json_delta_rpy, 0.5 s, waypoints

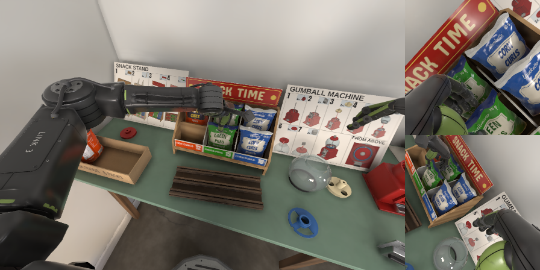R 378 -323 336, 0 1 -100, 89 46 0, 96, tips 15 -12 123, 21 106 124, 4 106 125, -13 107 122, -28 104 102. L 561 0 178, 12 1 -99, -94 32 -11, 37, tips 15 -21 124, 21 -73 126, 4 -73 126, -12 -74 122, -27 -76 109. Base. Head 9 45. Camera 104 10 580, 70 11 -71, 16 -99 0

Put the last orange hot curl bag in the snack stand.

{"right": {"position": {"x": -0.2, "y": 0.3, "z": 0.9}}, "left": {"position": {"x": -20.6, "y": 77.6, "z": 31.7}, "rotation": {"roll": 3.0, "pitch": 1.0, "yaw": -10.6}, "thumb": {"thumb_x": 0.2, "thumb_y": -0.1, "thumb_z": 0.0}, "index": {"index_x": 0.0, "index_y": -0.3, "index_z": -0.2}, "middle": {"middle_x": 0.0, "middle_y": 0.2, "middle_z": -0.1}, "ring": {"ring_x": 0.0, "ring_y": -0.1, "ring_z": 0.0}, "little": {"little_x": 0.0, "little_y": -0.2, "little_z": 0.0}}, "base": {"forward": 0.0, "left": 0.1, "turn_left": 0.0}}
